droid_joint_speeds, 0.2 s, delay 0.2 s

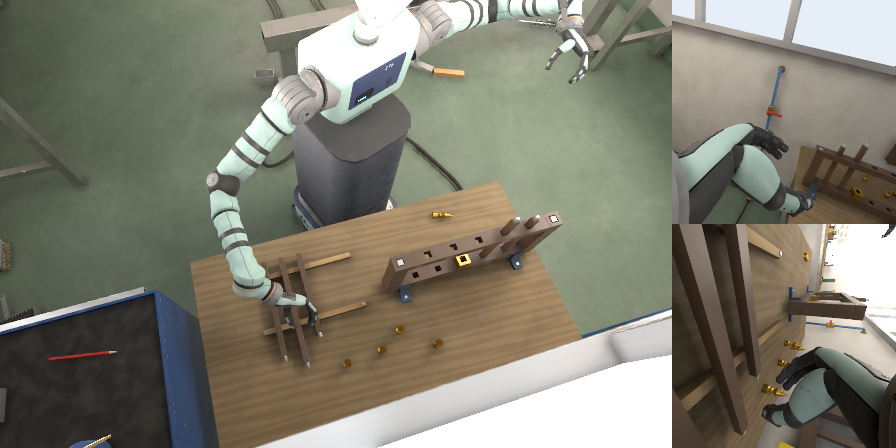R joints 2 62 12 81 121 -60 -98, 484 -544 85, 67 -23 -70, 34 94 1, 30, tips 13 18 105, 18 60 106, 4 61 105. L joints -3 71 45 114 129 -77 74, 408 386 384, 23 -84 -50, -97 -26 0, 56, tips 13 -5 104, 18 -74 106, 4 -74 105. Torso joints 249. Base. Camera 710 -614 1224, -33 26 -91, 60 80 1

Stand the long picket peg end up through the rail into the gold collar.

[0.06, -0.05, -0.02, -0.11, 0.01, -0.03, -0.08, 0.62, 0.000, 0.000, 0.000, 0.000, 0.000, 0.000, 0.000, 0.000, 0.000, 0.00, 0.00, 0.01, 0.01, 0.00, 0.00, 0.00, 0.30, 0.000, 0.000, 0.000, 0.000, 0.000, 0.000, 0.000, 0.000, 0.000, 0.000, 0.000, 0.000, 0.00]
